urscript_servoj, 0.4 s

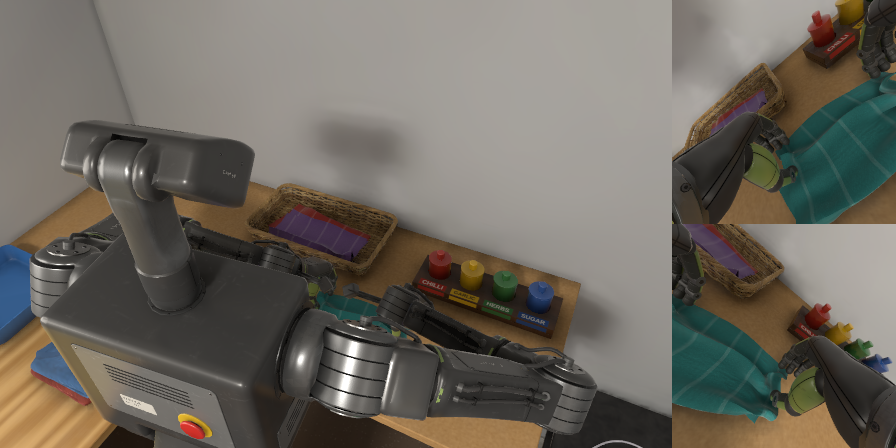R joints 43 55 -78 124 17 -71 82, 408 -188 29, 0 5 -100, 100 -7 0, 34, tips 15 22 124, 21 71 125, 4 71 125, -13 72 122, -28 74 109. L joints 63 26 -97 109 22 -73 86, 431 5 28, 0 -5 -100, -98 20 -1, 34, tips 15 -22 124, 21 -72 125, 4 -71 125, -13 -72 121, -28 -74 109. Torso joints 455. Base. Camera -302 -354 971, 69 29 -66, 35 -93 -5
servoj([0.7586, 0.9618, -1.3569, 2.1662, 0.2987, -1.2451, 1.4356]) # right
rq_move(164) # right
set_thumb([0.015, 0.022, 0.124]) # right
set_index([0.021, 0.071, 0.125]) # right
set_middle([0.004, 0.071, 0.125]) # right
set_ring([-0.013, 0.072, 0.122]) # right
set_little([-0.028, 0.074, 0.109]) # right
servoj([1.0916, 0.4461, -1.6946, 1.9103, 0.3834, -1.2669, 1.5018]) # left
rq_move(165) # left
set_thumb([0.015, -0.022, 0.124]) # left
set_index([0.021, -0.072, 0.125]) # left
set_middle([0.004, -0.071, 0.125]) # left
set_ring([-0.013, -0.072, 0.121]) # left
set_little([-0.028, -0.074, 0.109]) # left
set_torso([0.455])
set_base([0.000, 0.000, 0.0000])

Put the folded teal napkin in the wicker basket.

servoj([0.7392, 0.9481, -1.3624, 2.1342, 0.2620, -1.2208, 1.4434]) # right
rq_move(162) # right
set_index([0.021, 0.072, 0.125]) # right
set_middle([0.004, 0.072, 0.125]) # right
servoj([1.0742, 0.4431, -1.6997, 1.8806, 0.3655, -1.2411, 1.4997]) # left
rq_move(164) # left
set_thumb([0.015, -0.023, 0.124]) # left
set_middle([0.004, -0.072, 0.125]) # left
set_base([0.000, 0.000, -0.0001])
